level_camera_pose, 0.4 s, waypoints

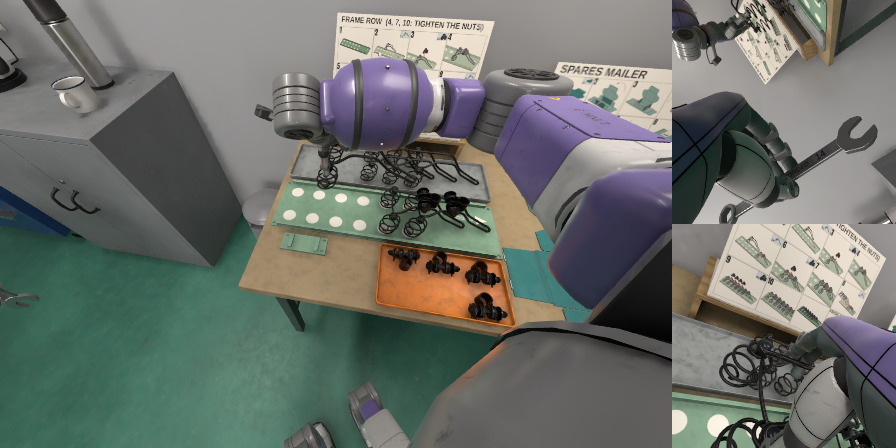R 5 359 439, 7 99 12, 54 -14 83, 83, tips 15 -3 124, 24 100 125, 6 91 125, -10 43 55. L -509 318 121, -50 0 87, -87 -1 -50, 7, tips 14 -37 125, 22 -59 126, 4 -60 126, -10 -41 66. Base. Head -30 55. Camera 558, 0 82 58, 100 0 0
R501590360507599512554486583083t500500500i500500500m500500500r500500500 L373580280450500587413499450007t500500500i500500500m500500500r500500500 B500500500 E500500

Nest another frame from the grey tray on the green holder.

R502593358507599511554487583068t503545496i498472502m500487499 L373579280450500587413499450000t502483494i499509497m500508497r500500499
